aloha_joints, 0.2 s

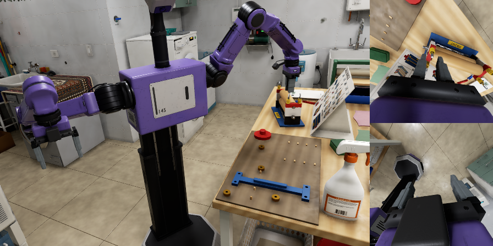R joints 114 118 96 132 -5 -163 91, 259 -460 269, 0 0 -100, 0 -100 0, 94. L joints 155 17 -80 108 45 -63 -17, 169 649 217, 1 1 -100, -89 46 -1, 27. Torso joints 803. Base. Camera 1044 -433 661, -81 42 -42, 49 87 -9
[2.704, 0.303, -1.404, 1.876, 0.789, -1.107, -0.301, 0.29, 1.995, 2.055, 1.677, 2.311, -0.093, -2.852, 1.580, 1.00, 0.803, 0.000, 0.000, 0.000]

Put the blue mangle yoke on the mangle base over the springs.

[2.701, 0.211, -1.398, 1.873, 0.808, -1.209, -0.386, 0.29, 1.995, 2.051, 1.676, 2.308, -0.094, -2.851, 1.581, 1.00, 0.803, 0.000, 0.000, 0.000]
